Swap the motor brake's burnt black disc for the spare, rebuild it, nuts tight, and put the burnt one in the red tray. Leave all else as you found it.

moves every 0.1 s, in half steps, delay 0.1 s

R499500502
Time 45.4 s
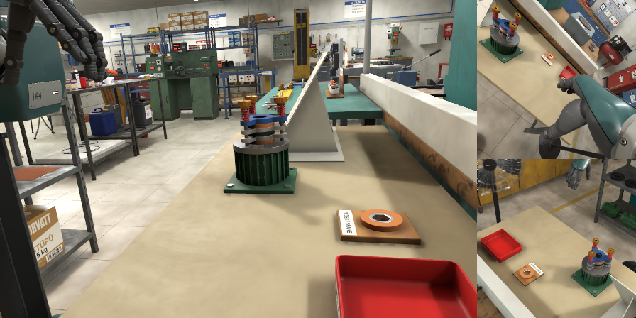C516 R442498365500600500600500496096t515488623i521606624m504606625r487607622l472604602e337444351

B504499500
B515497500
B530493500
B543490500
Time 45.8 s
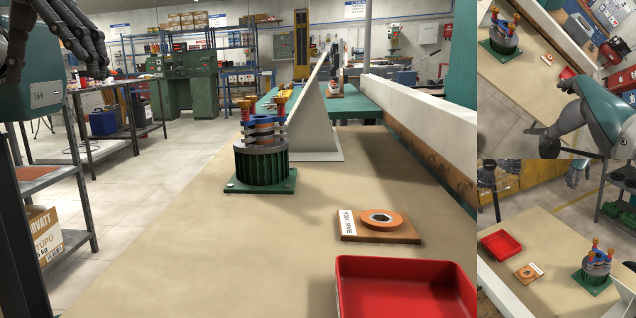C516 R446498364501600500600499495096t515488623i521606624m504606625r487607622l472604602e342444349

B550488501
B552488501
B547489501
R496496505 B537492500
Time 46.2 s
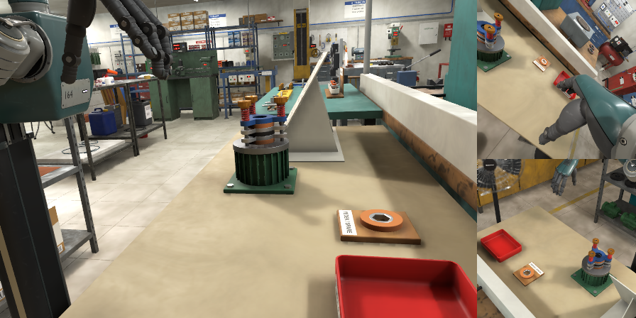C516 R468499357500600500600500496096t515488623i521606624m504606625r487607622l472604602e363444343

B522495500
B508498499
hold
hold
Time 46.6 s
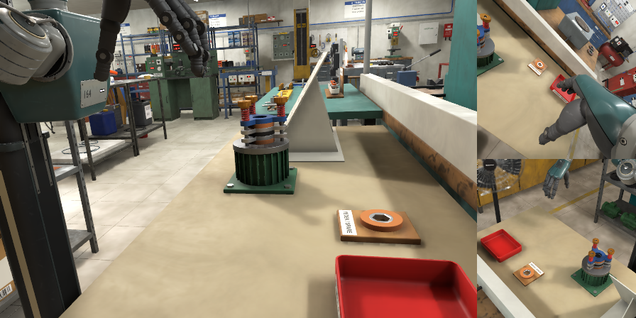C516 R473498356500600500600500496096t515488623i521606624m504606625r487607622l472604602e368444342

hold
hold
hold
hold
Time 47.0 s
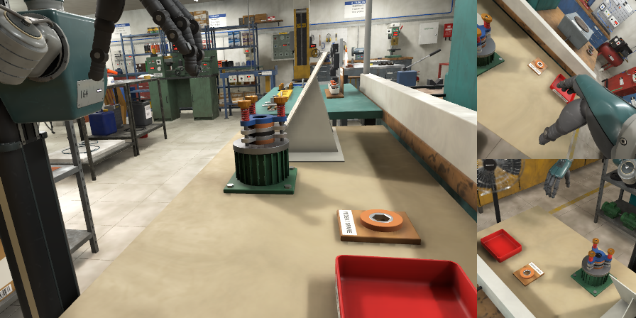C516 R473498356500600500600500496096t515488623i521606624m504606625r487607622l472604602e368444342

hold
hold
Rm500497500
Ri498500500m500480498r500487501l500497502
Ri496500500m501453483r500460494l502476507
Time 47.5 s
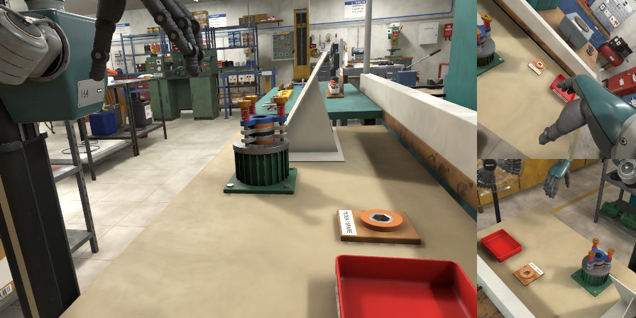C516 R473498356500600500600500496096t515488623i521606624m504599625r487603622l472604603e368444342

Ri495500500m502445459r502440468l506444494
Rm502463455r503451451l507440465
Ri498500500m501486469r503478455l504464454
Rl501493468
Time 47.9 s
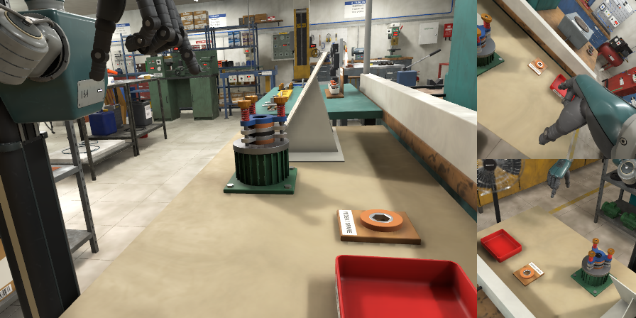C516 R473498356500600500600500496071t515488623i516604624m506544578r490540575l479537574e368444342

Rl500501487
Rm500500499r500500497
Rl501500497e501522485
Re502550469
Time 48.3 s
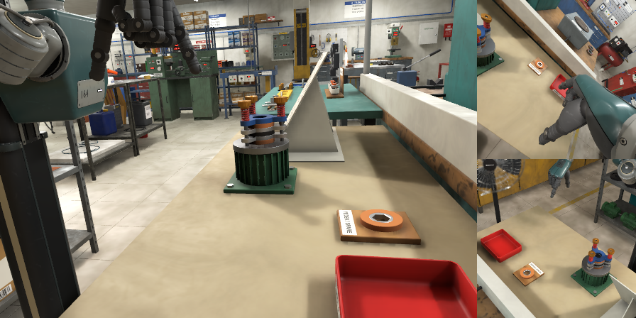C516 R473498356500600500600500495072t515488623i515606624m506544575r490540566l479539561e368445341

Re506568460
Re510572461
Re515570465
R501500504e518568468
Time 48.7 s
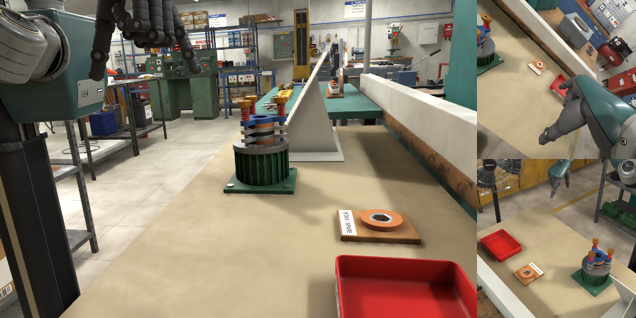C516 R473498356501600500600499496072t515488623i515606624m506544575r490540566l479539560e370459333

Re521566471
Re523560476
Re517554481
Re521550484
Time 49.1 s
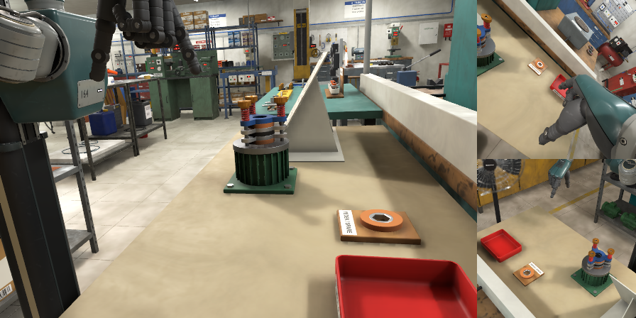C516 R473498356501600500600499495072t515488623i515606624m506544575r490540566l479539560e375472328

R501500504e522546486
Re519538490
Re515532493
Re517532493
